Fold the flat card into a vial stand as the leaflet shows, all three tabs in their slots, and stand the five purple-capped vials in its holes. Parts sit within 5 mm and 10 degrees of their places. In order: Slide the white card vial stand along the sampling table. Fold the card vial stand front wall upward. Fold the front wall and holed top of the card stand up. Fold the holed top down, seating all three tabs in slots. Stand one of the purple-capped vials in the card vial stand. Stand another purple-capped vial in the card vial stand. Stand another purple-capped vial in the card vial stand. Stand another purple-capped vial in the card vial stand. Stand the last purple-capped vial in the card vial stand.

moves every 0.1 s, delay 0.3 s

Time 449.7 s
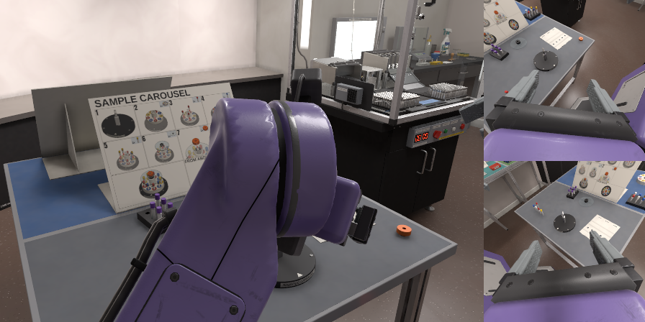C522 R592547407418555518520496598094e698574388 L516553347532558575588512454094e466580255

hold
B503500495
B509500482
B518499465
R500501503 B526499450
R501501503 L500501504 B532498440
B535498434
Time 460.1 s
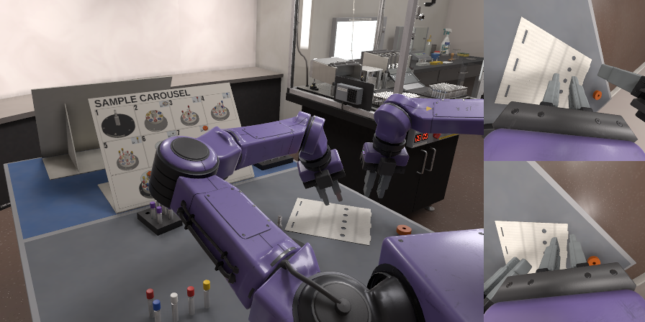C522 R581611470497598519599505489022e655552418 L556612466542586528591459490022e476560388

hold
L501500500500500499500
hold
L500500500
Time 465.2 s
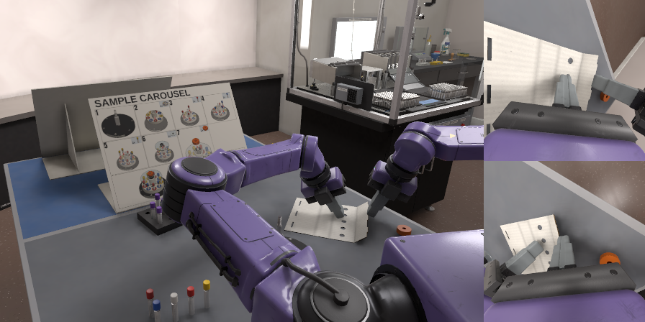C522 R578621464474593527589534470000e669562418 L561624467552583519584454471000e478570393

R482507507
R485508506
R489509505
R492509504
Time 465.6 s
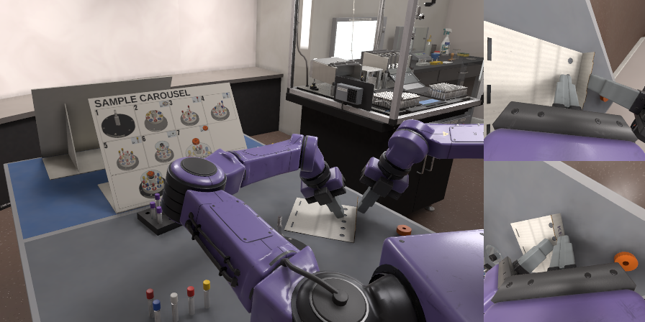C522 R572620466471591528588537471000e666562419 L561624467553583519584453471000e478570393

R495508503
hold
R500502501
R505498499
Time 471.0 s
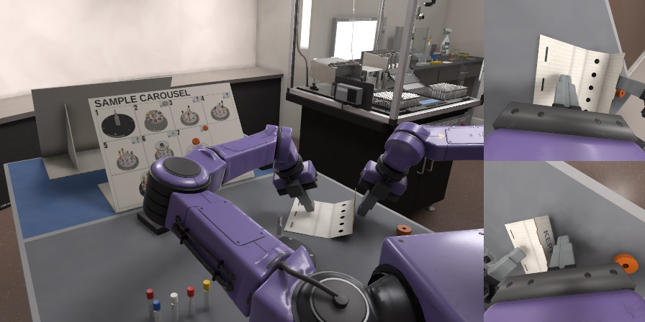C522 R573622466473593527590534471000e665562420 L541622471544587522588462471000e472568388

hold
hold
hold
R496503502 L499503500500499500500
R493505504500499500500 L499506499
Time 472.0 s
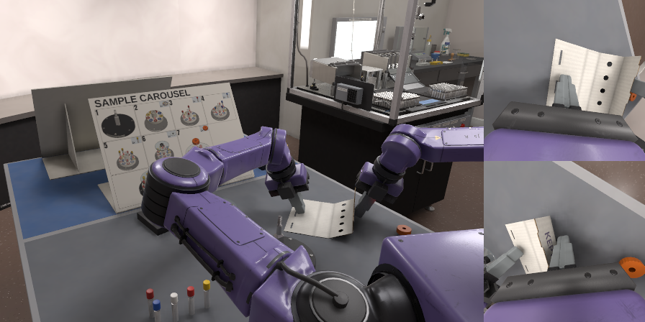C522 R571623467473592527590534472000e663563421 L537624472541588523589466471000e472568388

R486493505
R482497507500500502500
R479501508501500504500
R479504508501500505500
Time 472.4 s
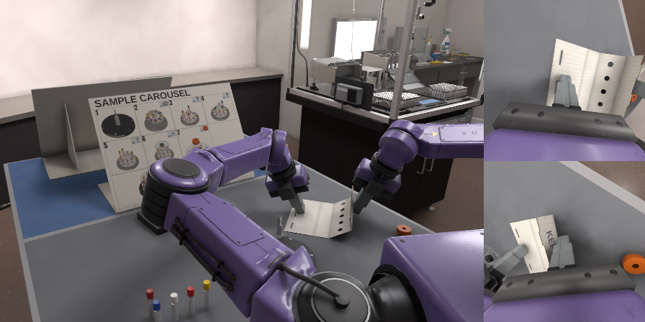C522 R569620467473592527590534472000e661562421 L537625472541588524590466472000e472568387

R480504508502500506500
R483501507502500506500
R485499506502500506500
R487496505502500505500
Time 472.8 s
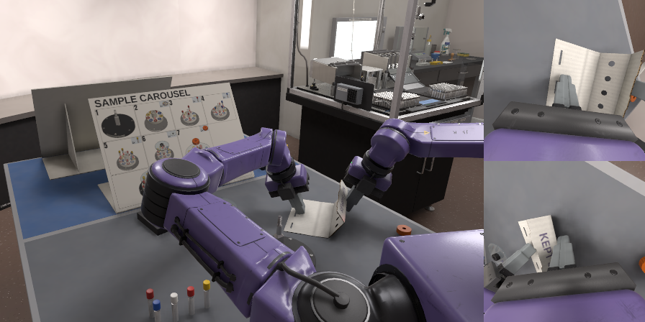C522 R563620469470591527588538472000e658563422 L537624472541588524590466472000e472568387

R487493505
R487491505
R486491505
R485492506500500501500
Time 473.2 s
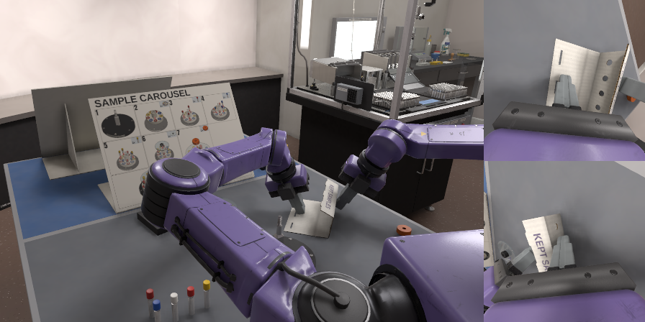C522 R559619470464589529586544473000e656565423 L537625472541588524590466472000e472568387

R485493506
R486494505
R487495505
R489497505
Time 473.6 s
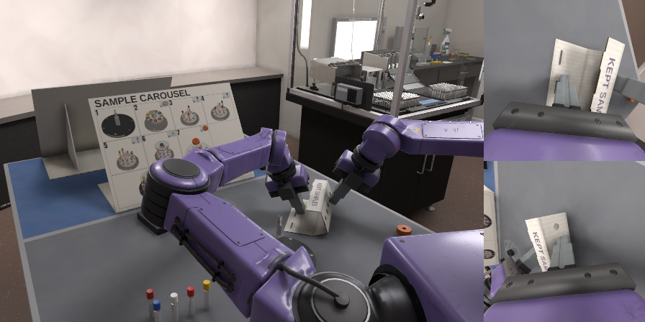C522 R555616471463588530585545473000e653564423 L537624472541588524590466472000e472568387

R490498504
hold
hold
R502501500500500499500
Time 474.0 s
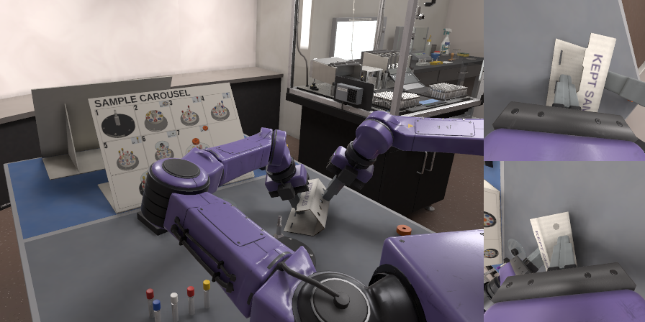C522 R552615472463588530585545473000e649564424 L537625472541588524590466472000e472568387

R509502498
R516503495499500498500
R521504494499500497510
R524507492499500497507
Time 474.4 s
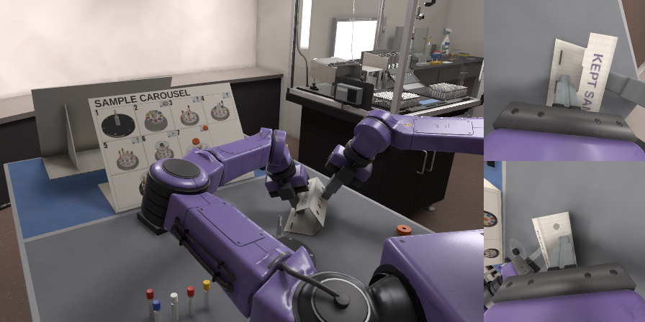C522 R551614473463588530585545473000e648563424 L537624472541588524590465472000e471569387

R527511492499500497526
R530513490
R531513490 L499507500
R525507493 L499505500
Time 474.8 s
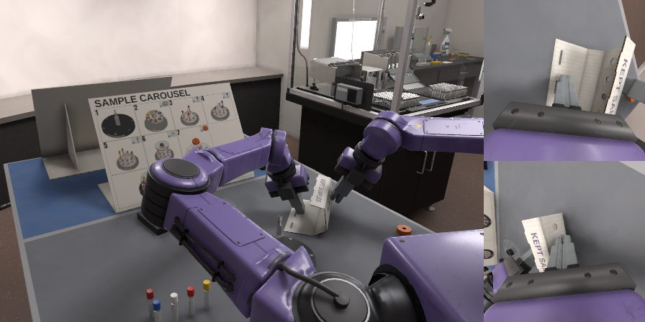C522 R558615470465589529587542473004e653563423 L537624472541588524590466472000e471568387

R516501496 L499503500
hold
R502498499 L499502500
hold
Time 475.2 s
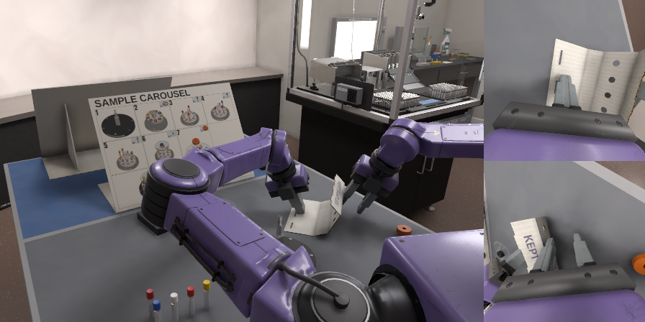C522 R567619468466590529587541473036e662563421 L537624472541588524590466472000e472568387

hold
L499503500
hold
hold
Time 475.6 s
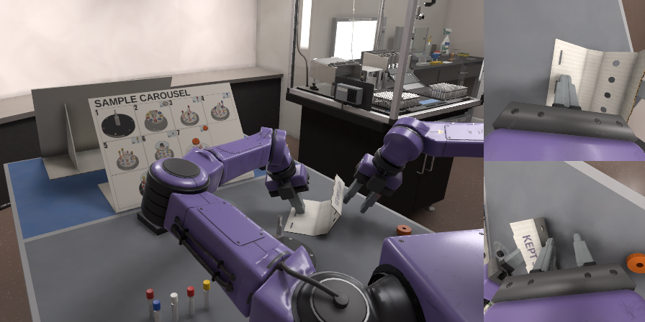C522 R568618467467590529587541473036e664563420 L537624472541588523590466472000e472568387

hold
hold
R500501501
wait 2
R496498502 L499496500
R494497502 L497489499500500501500
R494496502 L485489494503499503500
L473492488506499506500
L473498485506499506500
L481502487504499505500
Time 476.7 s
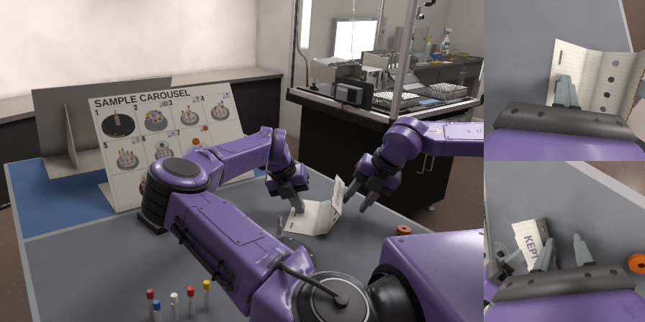C522 R567618468467590528587541473036e663563421 L537624472541588523590466472000e472568387

L491506492
L497508497500500502500
R500501500 L499508499
L500508499
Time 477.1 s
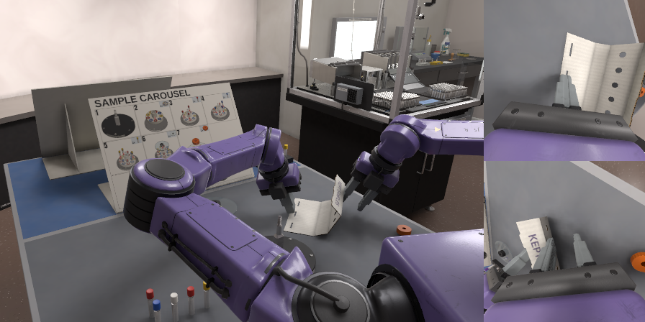C522 R567617468467590529587541473036e663562421 L529622468535589529592473472000e466566381

R499500500 L500508499
R497499501 L500508500
R494496502
R490494503
